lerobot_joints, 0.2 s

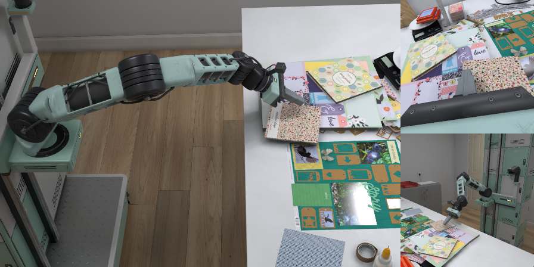R joints 17 58 51 86 -118 40 -84, 965 14 58, 82 -1 -57, -2 -100 0, 0. Torso joints 476. Camera 785 -1248 1220, -7 70 -71, 100 4 -6
{"j1.pos": 16.5, "j2.pos": 57.6, "j3.pos": 51.4, "j4.pos": 86.0, "j5.pos": -118.4, "j6.pos": 40.4, "j7.pos": -84.1, "grip.pos": 0, "t1.pos": 476.0}

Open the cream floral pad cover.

{"j1.pos": 23.5, "j2.pos": 54.6, "j3.pos": 52.4, "j4.pos": 91.9, "j5.pos": -120.7, "j6.pos": 37.5, "j7.pos": -82.7, "grip.pos": 0, "t1.pos": 474.4}
